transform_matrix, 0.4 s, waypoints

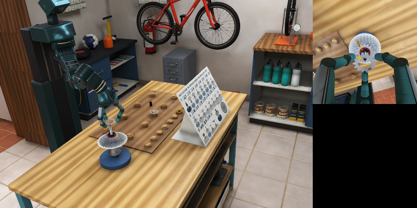R 637 -255 220, 0 -1 -100, -75 -66 0, 56, tips 0 -36 153, 32 18 152, -31 18 152. Base. Camera 1486 -1037 849, -53 72 -45, 82 57 -7
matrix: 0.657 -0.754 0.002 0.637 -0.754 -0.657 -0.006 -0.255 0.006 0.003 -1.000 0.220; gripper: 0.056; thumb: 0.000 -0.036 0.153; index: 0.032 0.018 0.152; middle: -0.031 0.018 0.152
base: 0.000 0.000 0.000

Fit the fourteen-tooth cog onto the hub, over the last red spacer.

matrix: 0.657 -0.754 0.000 0.636 -0.754 -0.657 -0.006 -0.255 0.004 0.003 -1.000 0.173; gripper: 0.041; thumb: 0.000 -0.032 0.152; index: 0.028 0.016 0.151; middle: -0.028 0.016 0.151
